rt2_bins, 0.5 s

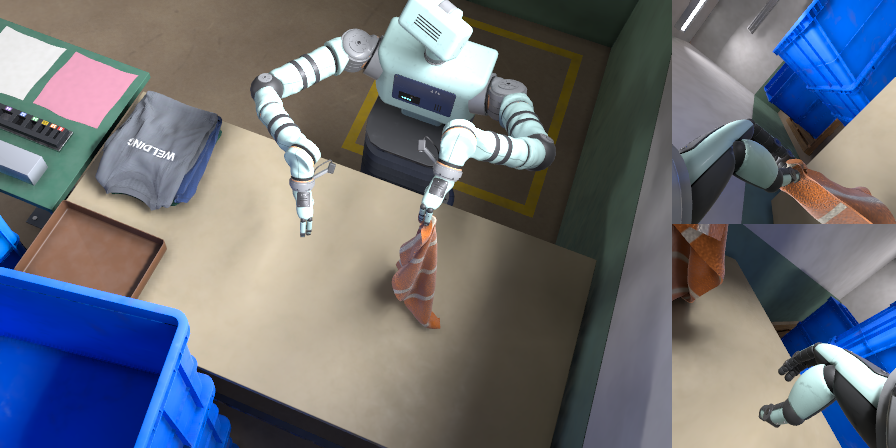R 621 -152 1060, 0 0 -100, 92 38 0, 44, tips 13 11 105, 17 68 106, 4 68 105. L 614 140 1292, 18 0 -98, -98 0 -18, 1, tips 11 -27 105, 18 -40 105, 3 -42 106. Base. Camera 1419 178 2671, -45 -14 -88, -38 92 5

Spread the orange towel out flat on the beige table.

0 128 128 128 128 128 128 114 128 128 128 128 128 128 128 128 128 129 128 162 128 128 128 254 128 128 128 128 128 128 128 128 128 128 128 128
